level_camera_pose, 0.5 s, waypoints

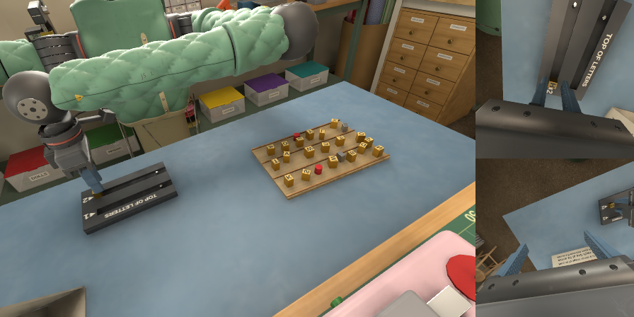R -592 169 295, 0 100 0, 93 0 36, 110. L -349 382 380, 0 100 1, 50 0 -87, 26. Camera 442, -6 66 75, 100 8 0
R352542324500600500593500536110 L413596345500600501550500413026

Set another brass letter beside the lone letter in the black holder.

L441593350500600500591500458026
